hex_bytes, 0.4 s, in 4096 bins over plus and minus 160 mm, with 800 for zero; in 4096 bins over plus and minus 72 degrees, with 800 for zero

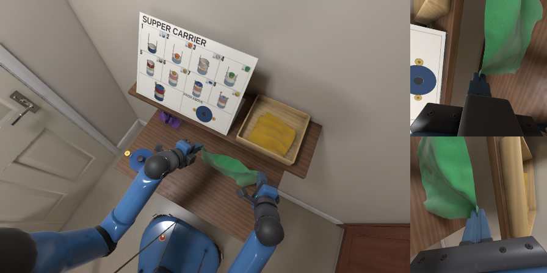R 219 731 158, 15 58 80, 28 -80 53, 2. L -15 741 279, 55 64 54, -30 76 -58, 2. Base. Camera 1037, 2 92 40, 100 -2 0

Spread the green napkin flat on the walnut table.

7AF8188CB77F8157E0F8C7C678589B8D47A0829F82800800800
